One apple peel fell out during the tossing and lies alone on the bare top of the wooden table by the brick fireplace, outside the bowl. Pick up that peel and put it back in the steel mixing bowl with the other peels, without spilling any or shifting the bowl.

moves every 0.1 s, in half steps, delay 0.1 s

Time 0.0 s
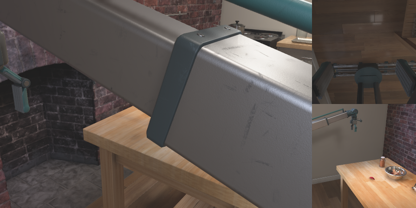C521 R439547347500600500558500581096e458497334

hold
B500497498
B500488491
B500475482
B500462473
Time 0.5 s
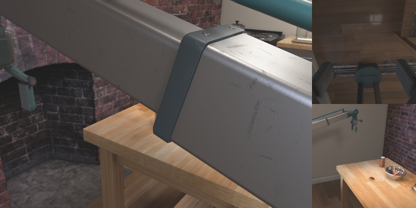C521 R442547351500600500560500580096e460497336

B501451465
B503442459
B505436454
B507433452
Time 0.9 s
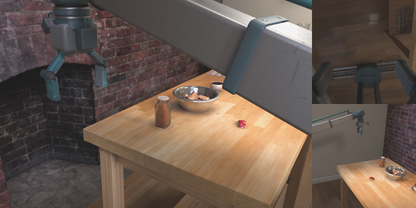C521 R473547393500600500569500573096e491497378

B509433451
B511435453
B512439456
B513447461
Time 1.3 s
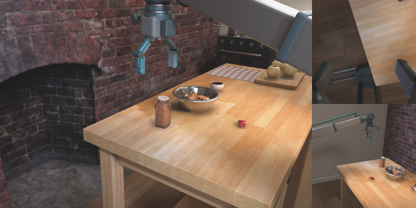C521 R507547432500600500577500564096e518497410

B513457467
B510468475
B506479484
B503491493
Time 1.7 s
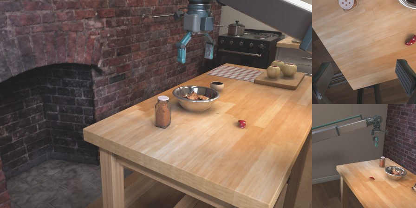C521 R534547461500600500583501556096e548497441

hold
hold
hold
hold
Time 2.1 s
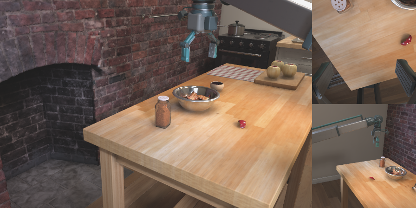C521 R534547461500600500583500556096e548497442

hold
hold
hold
R516500505500506500500
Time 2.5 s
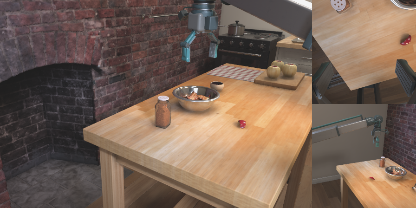C521 R534547461500600500583500556096e548497442

R538502512500514500500
R566508520500522500500
R587514527500530500495
R604526532500536500500
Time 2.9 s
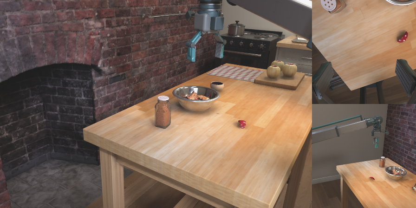C521 R542548463500600500588500548096e556498444

R613538534500542500482
R613554534500544500500
R608568533500544500478
R597582531500544500500
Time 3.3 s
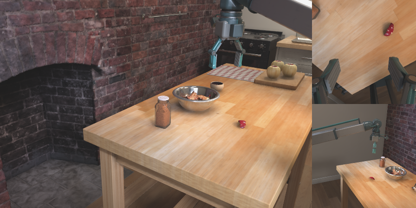C521 R560555469500600500596500527072e572505448

R587594527500544500481
R575604523500544500500
R564612521499544498492
R548608516499538498500
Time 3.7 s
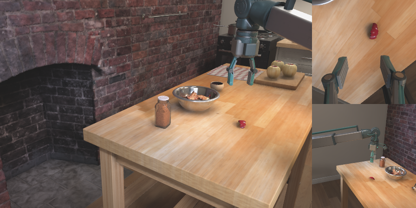C521 R573571473499600500600501503052e584519451

R533600510502530499500
R521582506502520499500
R511562502
R507538502
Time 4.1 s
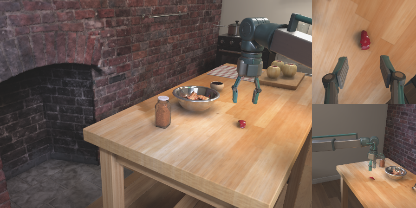C521 R577585474500600500599500489052e587532451

R503518501500500500500
hold
hold
hold
R501516502
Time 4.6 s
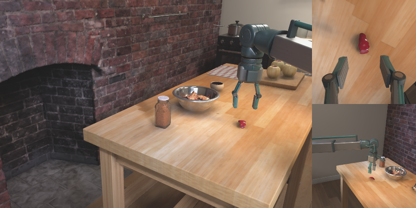C521 R577587474500600500599500489052e588534451

R501534504500502500500
R499554504500504500500
R499564504
R501562502
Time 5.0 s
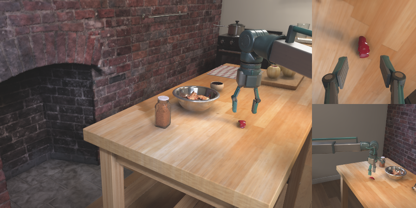C521 R577594475500600500599500487052e588540452

R501556502500502500500
R500542500
R500528500
R500516500
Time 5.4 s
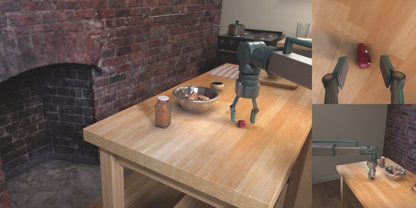C521 R578602475500600500599500486052e588546452

hold
hold
R500500500500500500469
hold
hold
